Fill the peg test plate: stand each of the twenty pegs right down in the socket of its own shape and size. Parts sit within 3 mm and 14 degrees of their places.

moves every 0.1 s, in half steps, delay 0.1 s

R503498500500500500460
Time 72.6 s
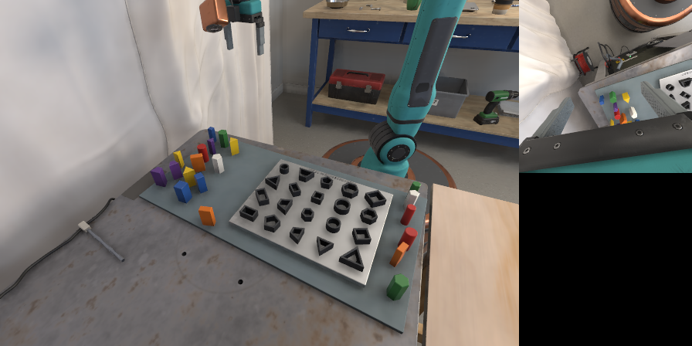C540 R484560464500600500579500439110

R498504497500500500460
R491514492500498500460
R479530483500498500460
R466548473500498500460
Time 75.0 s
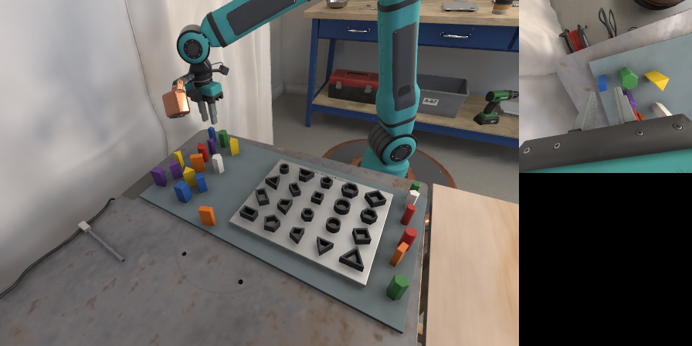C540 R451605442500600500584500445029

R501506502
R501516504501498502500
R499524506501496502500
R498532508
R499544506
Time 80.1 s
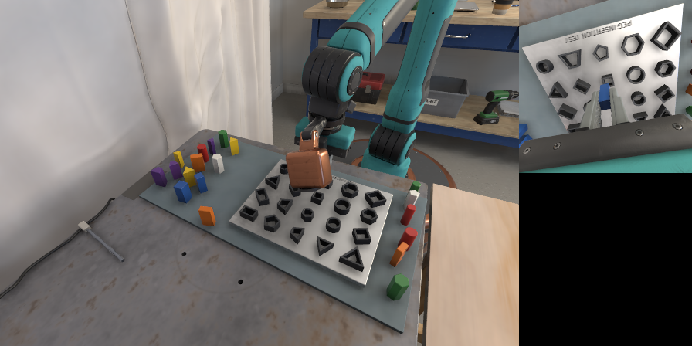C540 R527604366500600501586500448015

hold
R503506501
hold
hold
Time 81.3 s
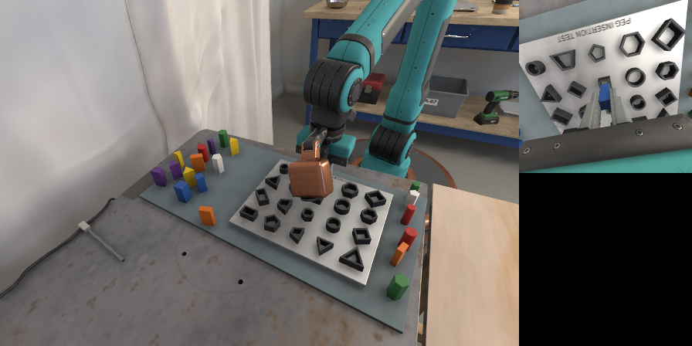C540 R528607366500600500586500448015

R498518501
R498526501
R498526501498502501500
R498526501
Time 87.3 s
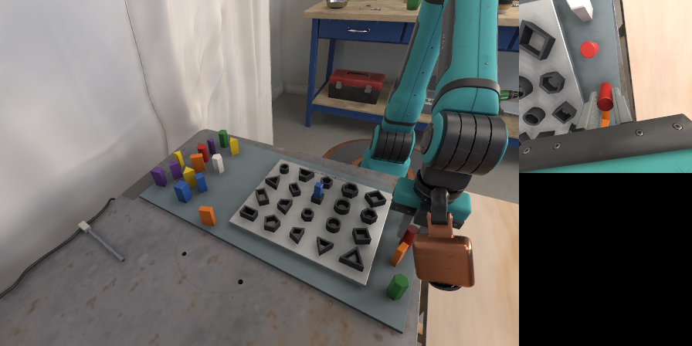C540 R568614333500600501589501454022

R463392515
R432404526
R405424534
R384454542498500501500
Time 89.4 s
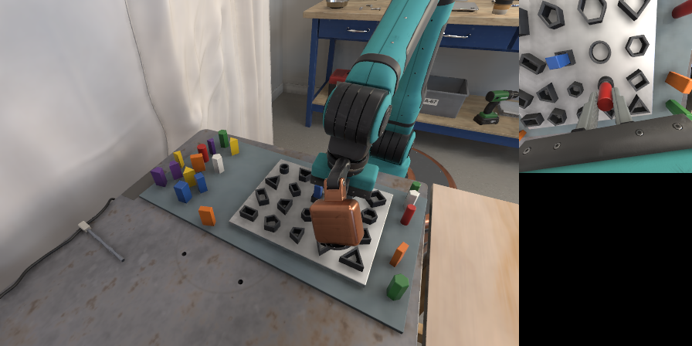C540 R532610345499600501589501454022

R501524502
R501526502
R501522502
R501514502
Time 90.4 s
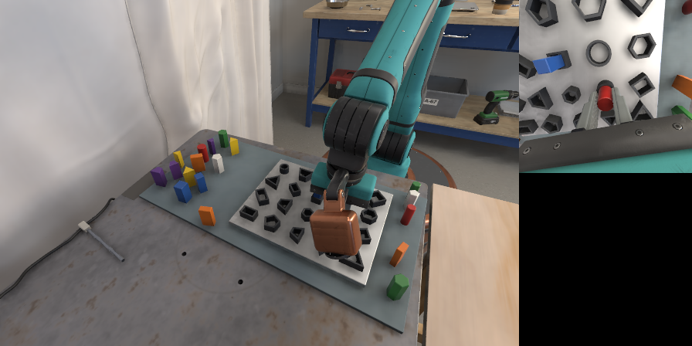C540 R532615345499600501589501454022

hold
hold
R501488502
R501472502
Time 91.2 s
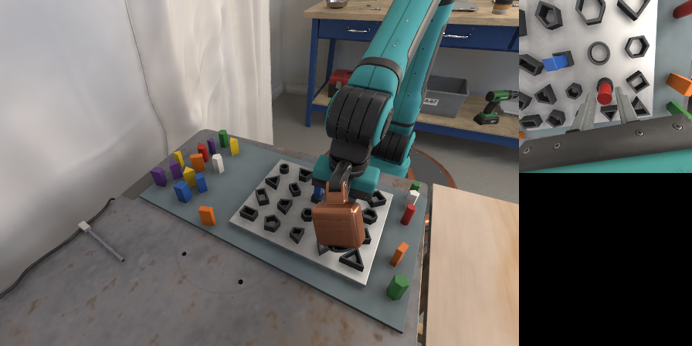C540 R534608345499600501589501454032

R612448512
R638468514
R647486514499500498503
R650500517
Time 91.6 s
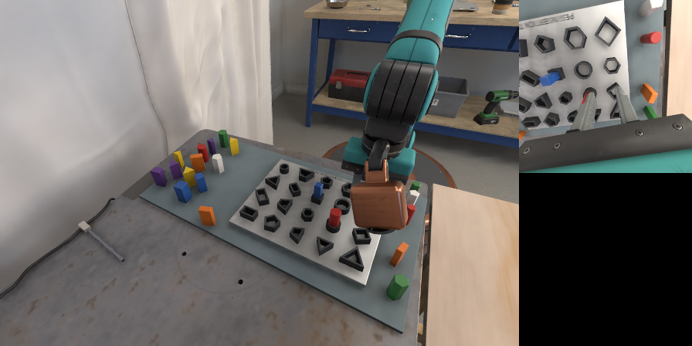C540 R552601346499600501589501454033

R641512515499502498497
R622526514
R593534510
R560538507
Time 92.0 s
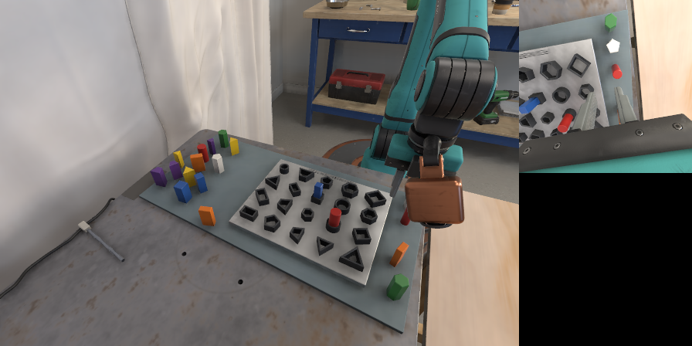C540 R571604348499600500589501454030

R534530505
hold
R506508503499500498500
hold
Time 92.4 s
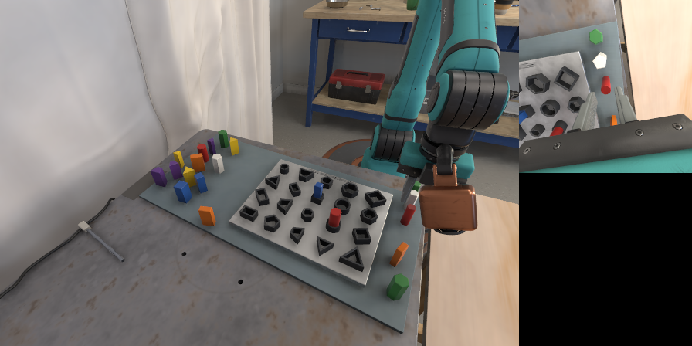C540 R575608349499600500589501454030

hold
hold
R501510502
R503522501499498498500
R503540501
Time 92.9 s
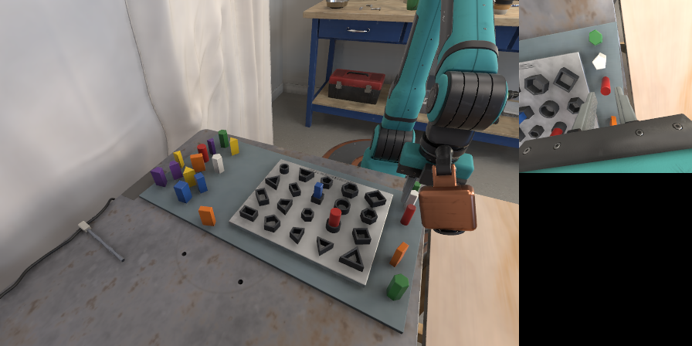C540 R575609349500600500589500454030

R501550502
R501550502500500500500
R501540502
R501524502
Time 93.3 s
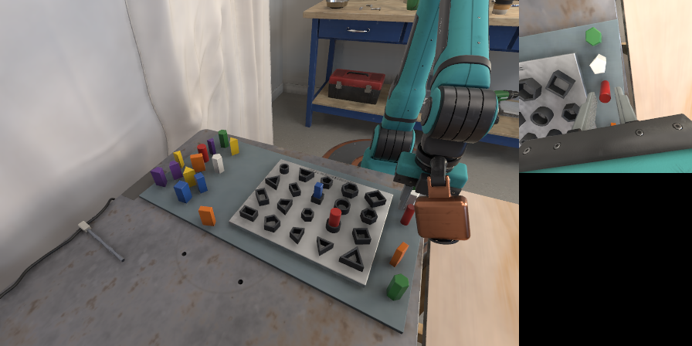C540 R575616349501600500589500454030

hold
hold
R501498502500500500470
hold
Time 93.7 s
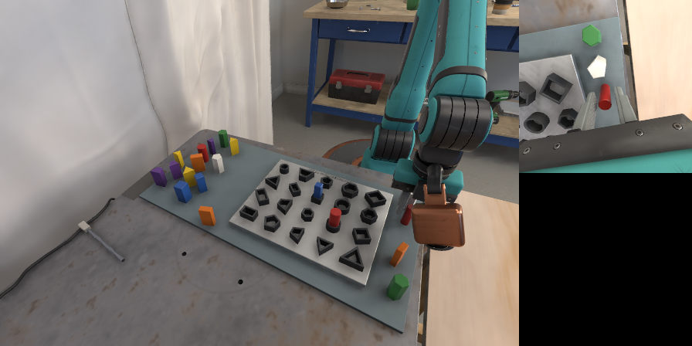C540 R575618349500600500589500454030

hold
hold
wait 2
R498484501
R498466501
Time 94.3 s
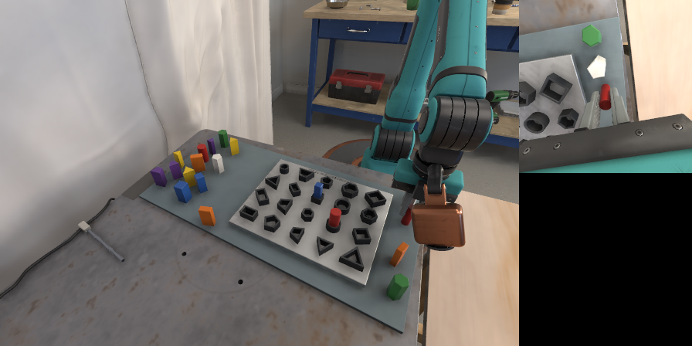C540 R575618349500600500589500454017

R499436503
R498412505
R478394518
R453390536
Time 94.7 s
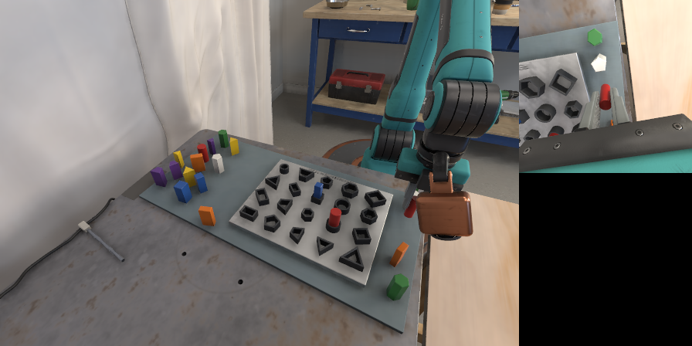C540 R575608349500600500589500454017

R421408557
R397434576
R381462587
R373480593
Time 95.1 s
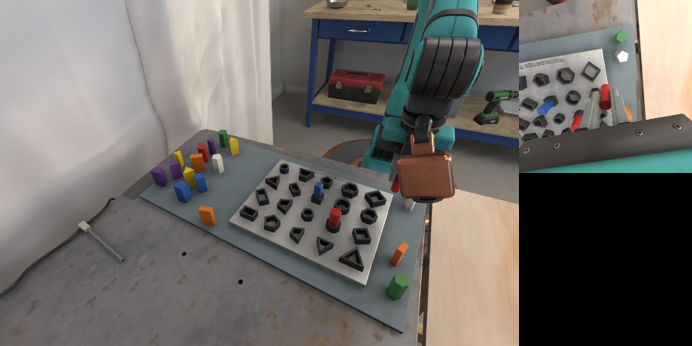C540 R562596358501600500589499454017

R369492595
R369498595
R369500595
R369500595
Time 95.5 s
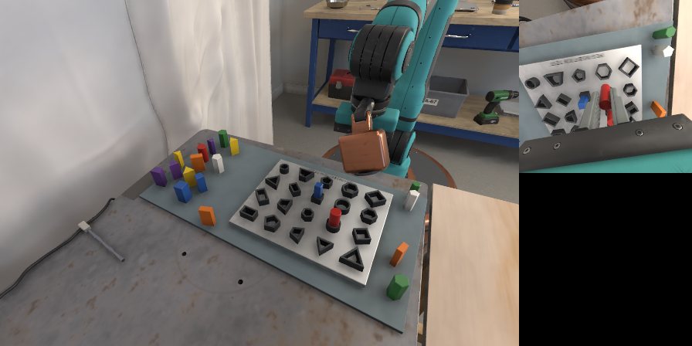C540 R542595372501600500589499454017

R367500596
R367504596
R368514593
R375530590
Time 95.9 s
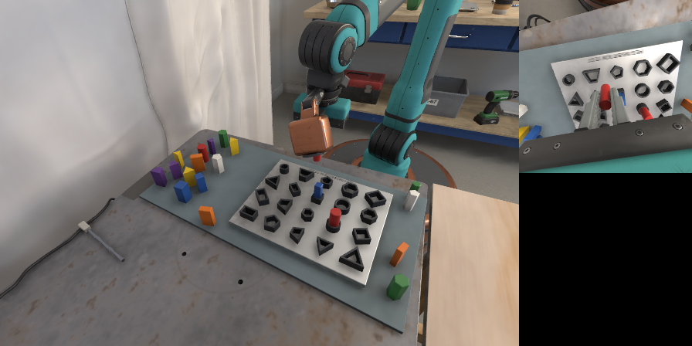C540 R523596385501600500589499454017

R400550572
R428566553501500502500
R458566533
R480556517
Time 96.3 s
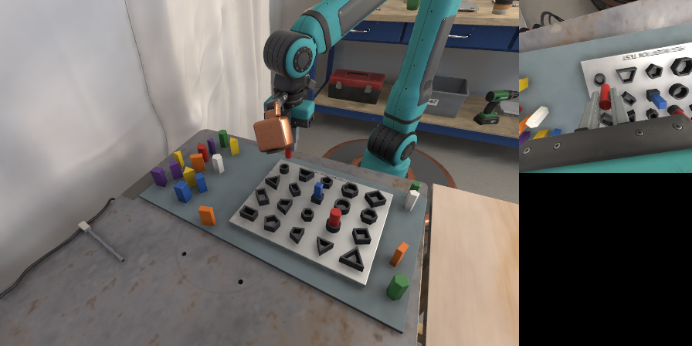C540 R510604395501600500589499454017

R492536506
hold
hold
hold
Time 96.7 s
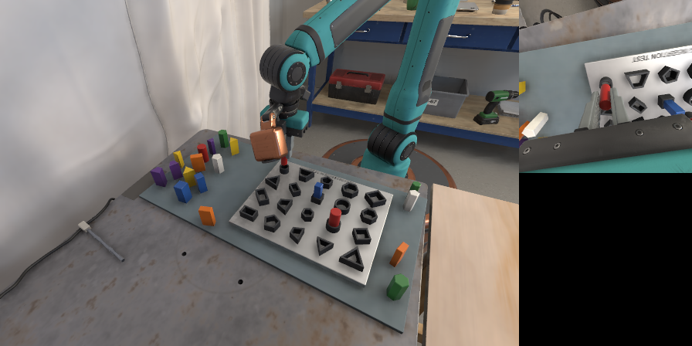C540 R509608395501600500589500454017

hold
R503498501
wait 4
R503498501
hold
hold
R503502501498500501500
R502508499499500503500
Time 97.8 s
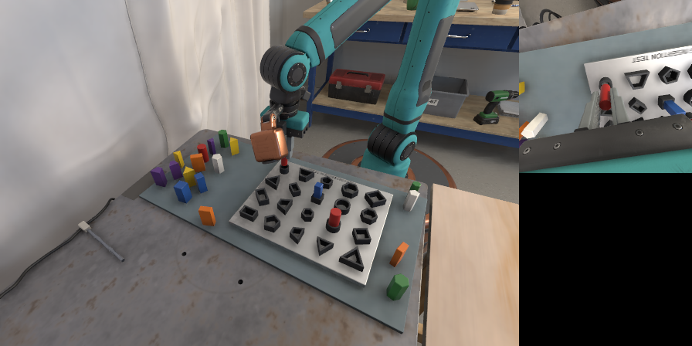C540 R509609395501600500589499454017

R503514501
R502518499
R503522501
R502524499
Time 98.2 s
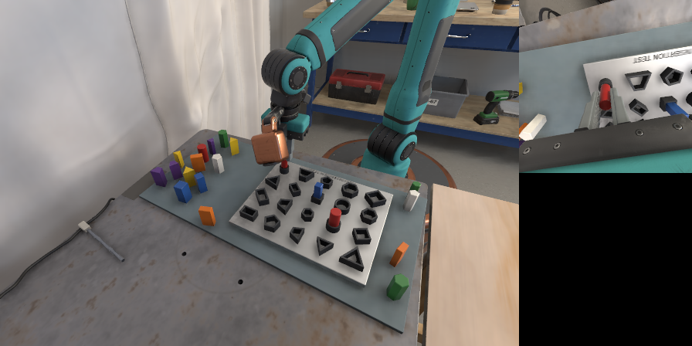C540 R509611395499600500589500454017

R503524501
R503520501
R503514501
hold
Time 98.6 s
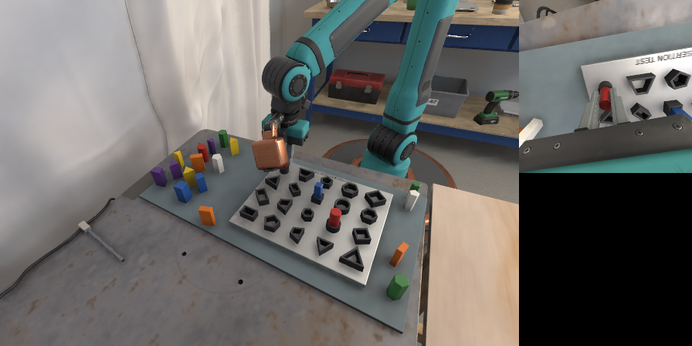C540 R509615395499600500589500454017

hold
hold
R503500501500500500515
R503500501500500500510
hold
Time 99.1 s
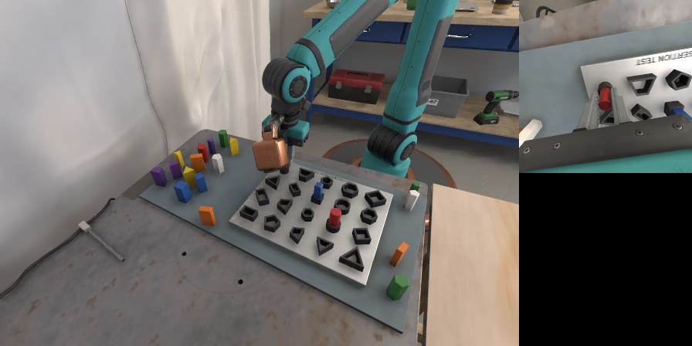C540 R509615395499600500589500454027

hold
R500490500
R500476500
R496456502
R492434502
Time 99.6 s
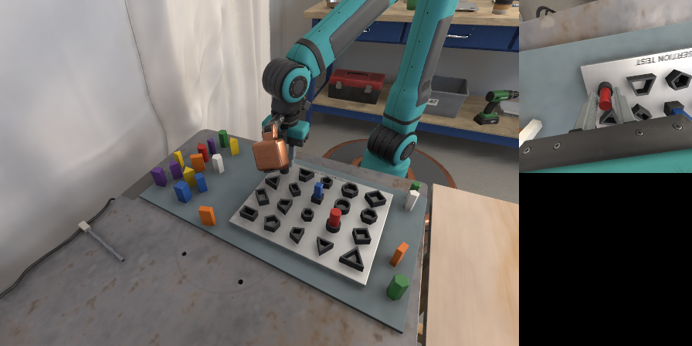C540 R509614395499600500589500454027

R470426507500502500500
R434432512500506500500
R401448517499510498500
R378468521499516498500
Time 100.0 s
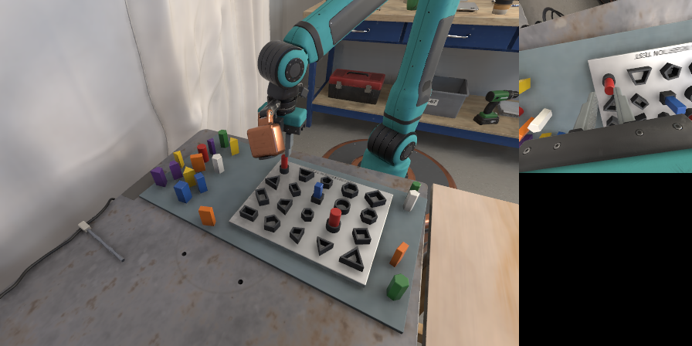C540 R504604396499600500588500453027

R367482524500518500512
R364492524500520500500
R363498524501520502500
R363506523501522502500
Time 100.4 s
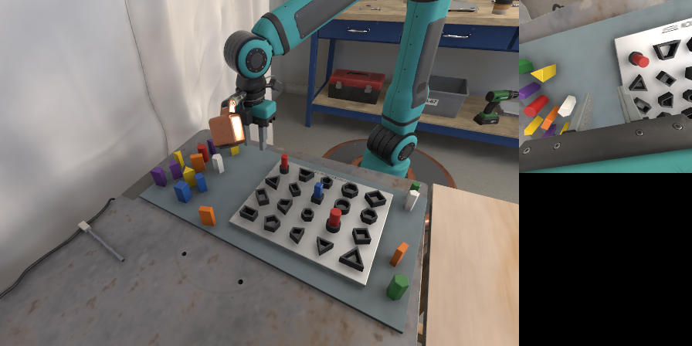C540 R484601399500600499584499445039

R373516523501522502500
R391526519501522502500
R420534514500520500500
R449534510500518500500
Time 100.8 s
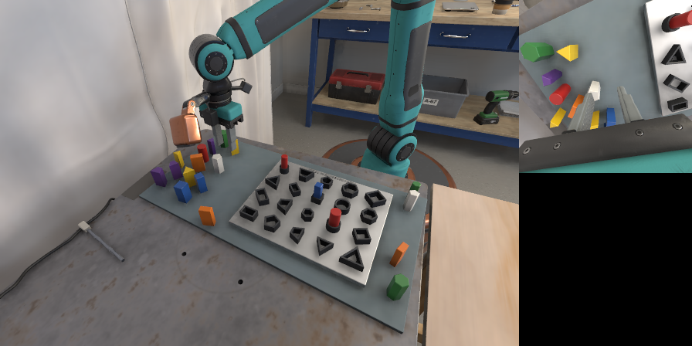C540 R465604402500600499577499436039

R474528507
R490516504501508501500
hold
hold
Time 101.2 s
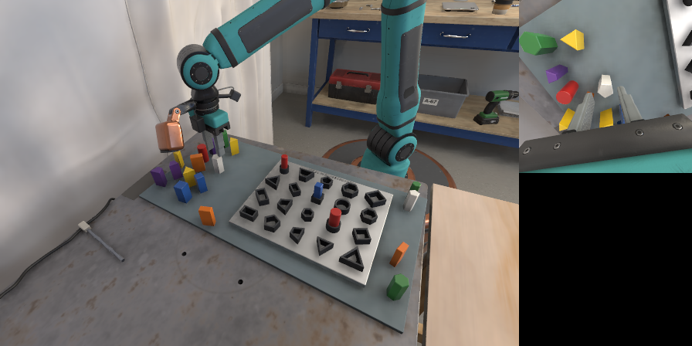C540 R460608403501600499572499431039

hold
hold
R503508500
R503520500500498500500
R503538500
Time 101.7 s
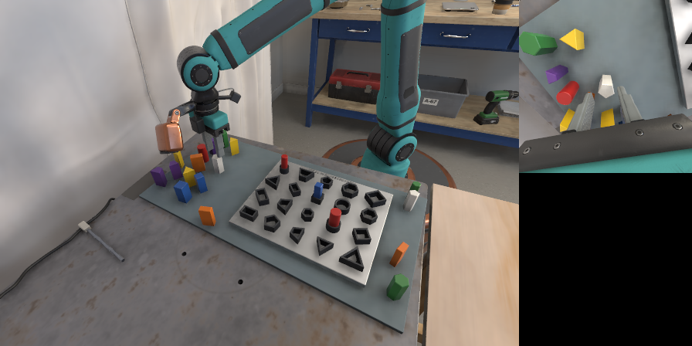C540 R460609403500600500572500430039

R503550500
R503548500
R503538500
R503522500
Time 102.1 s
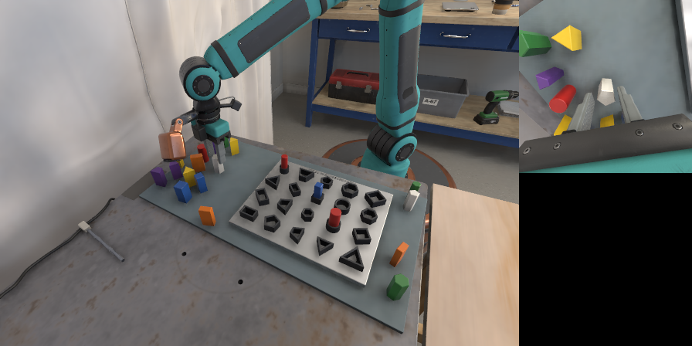C540 R460616403500600500572500431039

hold
hold
R503498500500500500461
hold
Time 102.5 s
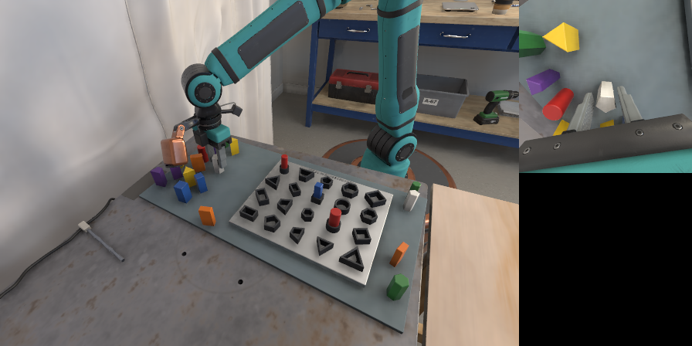C540 R460618403500600500573500431038

hold
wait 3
R501482501
R501466501
R503436500
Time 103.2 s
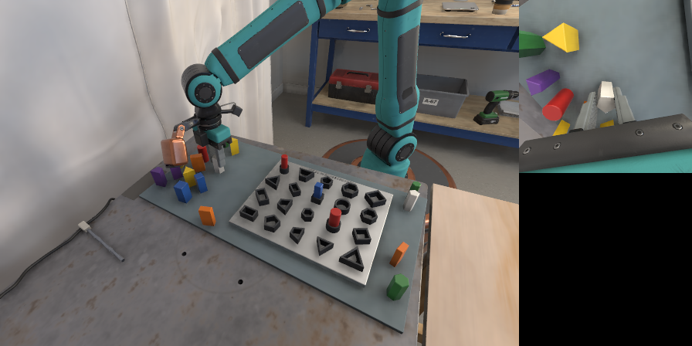C540 R460618403501600500573500431026

R504412496
R518394478
R532388455
R554408423500498500500
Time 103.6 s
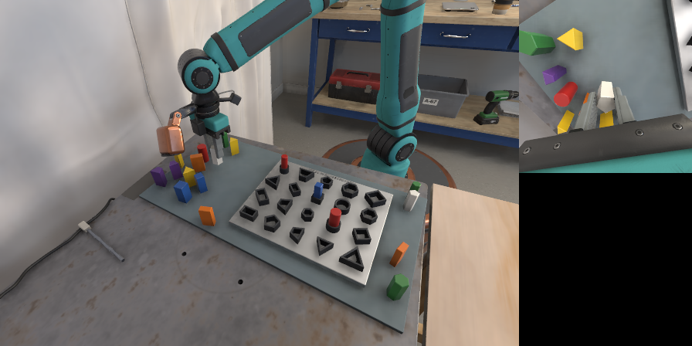C540 R461606402500600500572500431026

R570432400
R582460383500496500500
R586478375
R588490371500496500500
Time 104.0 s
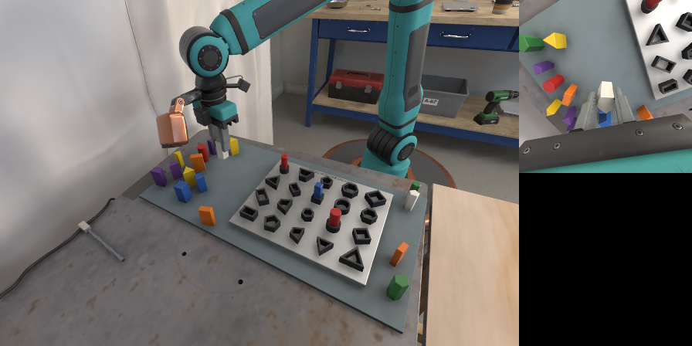C540 R471596388500600500573500432026

R590496370
R590498371
R589500370497496500500
R588512371
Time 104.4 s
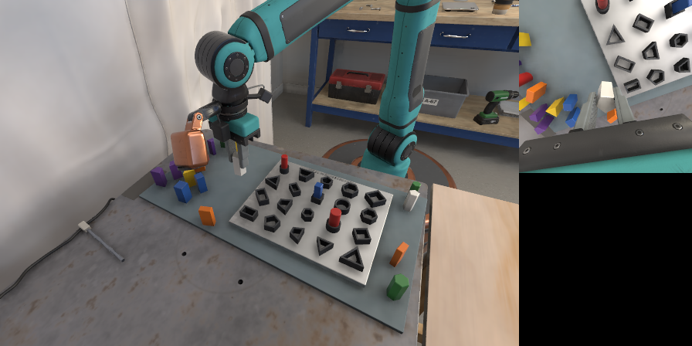C540 R483595369500600501574501433026

R584528378497496500500
R570550401
R550564430500496500500
R530564461
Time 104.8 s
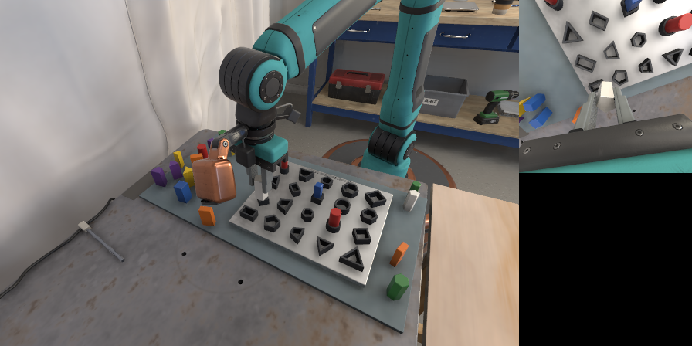C540 R495600351500600500576501434026

R516554481
R508534493
hold
hold
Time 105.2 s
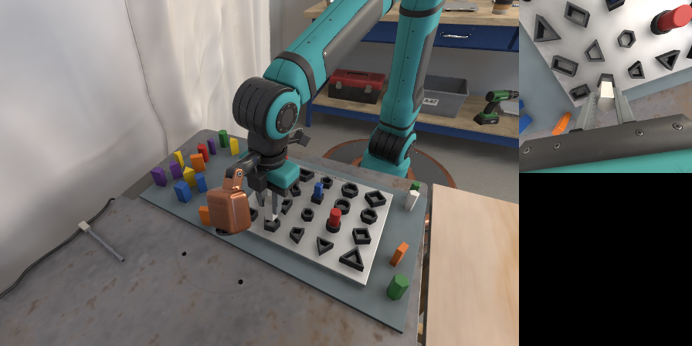C540 R498608348500600500576501435026

hold
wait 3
R498496501
hold
hold
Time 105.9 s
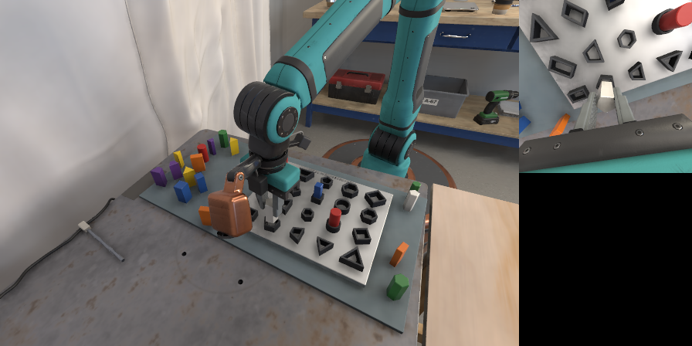C540 R498608347500600500576500435026

hold
hold
R501504502
R503512500497500500500
R503518500
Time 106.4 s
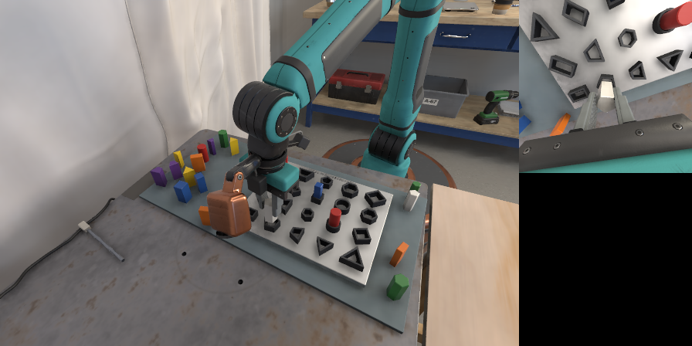C540 R497609348500600500576500435026

R503520500
R501522502
R501524502
R501526502
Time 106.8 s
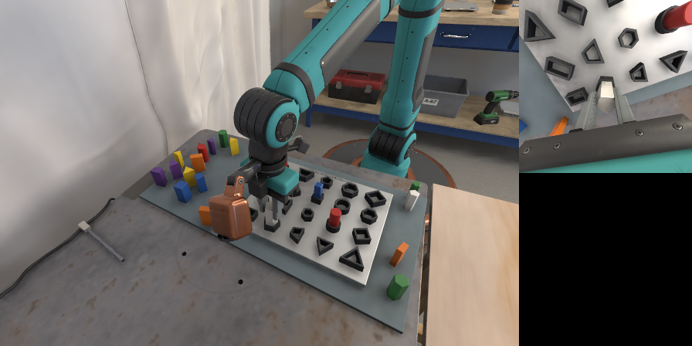C540 R498612347500600499576499435026

R501522502
hold
hold
hold
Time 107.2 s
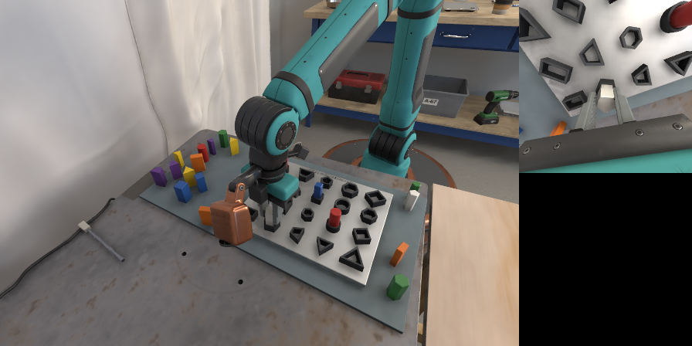C540 R498615348500600499576500435026

R500502500500500500514
R500502500500500500510
hold
R503498500
R503494500
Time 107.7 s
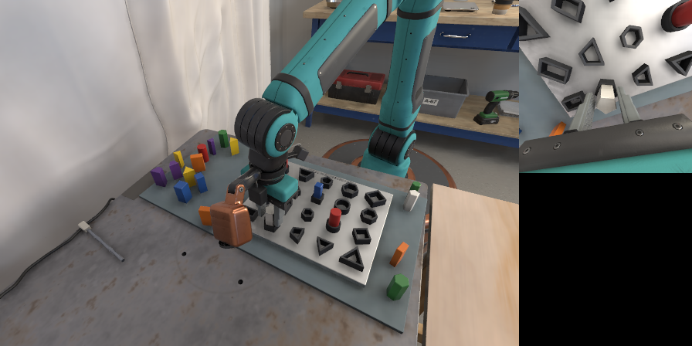C540 R497616347500600499576499435036

R503482500
R501466502
R494442502
R484428506500498500500
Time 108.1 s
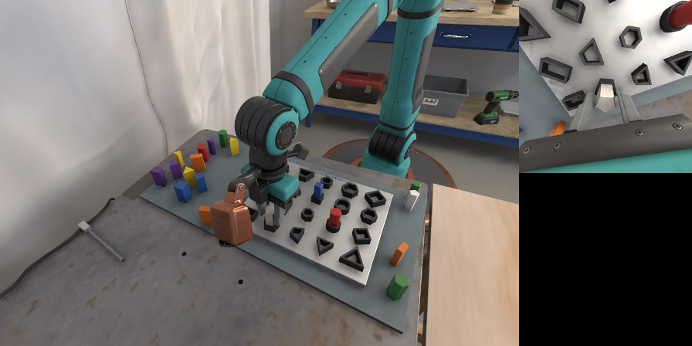C540 R498613347500600499576500435036

R452428509500490500500
R419438513500482500500
R390458518500470500500
R374476520501462502505
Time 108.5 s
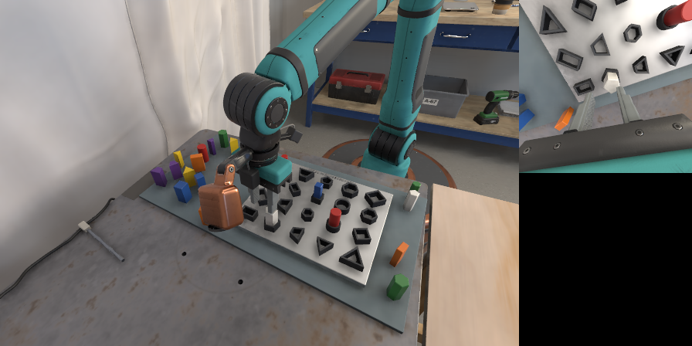C540 R490603349500600499580499439036

R368492522501456502500
R369504523501454502500
R385518520501454502500
R405530516501454502500
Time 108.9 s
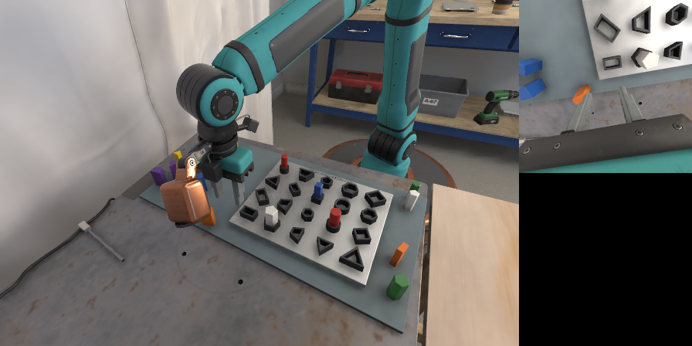C540 R471602352500600499591500458041

R436534512501458502500
R462532507500466500500
R482522503500476500500
hold
